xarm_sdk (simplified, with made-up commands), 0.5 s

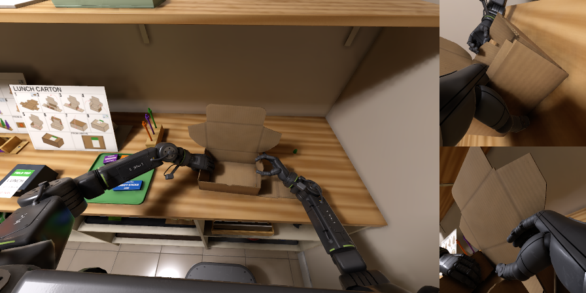R 494 -131 90, 3 99 -11, 95 0 32, 35, tips 13 13 104, 18 60 105, 4 61 106, -6 66 104, -33 105 70. L 495 90 26, 25 -14 -96, 4 99 -14, 38, tips 13 -14 105, 18 -65 105, 3 -65 105, -11 -66 102, -23 -66 92. Base. Head 3 50. Camera 129 4 630, 64 3 -77, 5 -100 0
right.set_servo_cartesian([493.5, -130.8, 90.3, 108.7, -70.2, 160.4])
right.set_gripper_position(372)
right.move_thumb(12.8, 12.9, 104.2)
right.move_index(17.6, 60.1, 105.1)
right.move_middle(4.2, 61.5, 105.6)
right.move_ring(-5.8, 65.7, 104.1)
right.move_little(-32.5, 104.6, 70.5)
left.set_servo_cartesian([494.7, 90.0, 26.4, -171.8, 14.5, 179.7])
left.set_gripper_position(405)
left.move_thumb(12.8, -14.4, 104.6)
left.move_index(17.7, -65.5, 105.4)
left.move_middle(3.1, -65.4, 105.1)
left.move_ring(-10.7, -65.7, 102.0)
left.move_little(-23.2, -66.5, 91.6)
base.move(0.0, 0.0, 0.0)
head.move(3.1, 50.0)

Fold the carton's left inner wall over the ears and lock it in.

right.set_servo_cartesian([492.6, -130.6, 87.7, 108.2, -70.5, 160.8])
right.set_gripper_position(353)
right.move_thumb(9.4, 15.2, 105.2)
right.move_index(17.5, 60.1, 105.1)
right.move_middle(3.3, 61.5, 106.0)
right.move_ring(-6.7, 65.5, 104.1)
right.move_little(-32.5, 103.6, 71.5)
left.set_servo_cartesian([494.6, 91.7, 22.1, -171.8, 14.6, 179.7])
left.set_gripper_position(389)
left.move_thumb(12.9, -14.1, 104.6)
left.move_index(17.7, -63.5, 105.3)
left.move_middle(3.7, -63.3, 105.2)
left.move_ring(-10.7, -64.7, 102.0)
left.move_little(-23.2, -66.7, 91.6)
